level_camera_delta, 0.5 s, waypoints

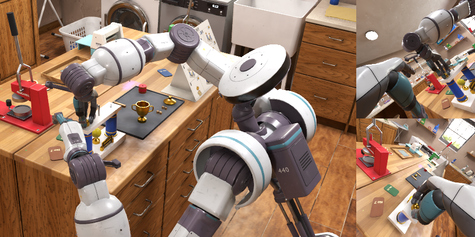R -262 906 1482, -1 100 0, 21 0 98, 13, tips 20 42 152, 34 75 153, 7 76 153. L -286 858 1271, -38 66 65, 33 75 -57, 119, tips 21 14 152, 30 -130 154, 6 -130 154. Base. Camera 1081, 4 51 86, 100 -8 0

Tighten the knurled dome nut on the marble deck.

R502499501500502500501t500499500i500501500m500501500 L500500500i500500500m500500500 B500500500
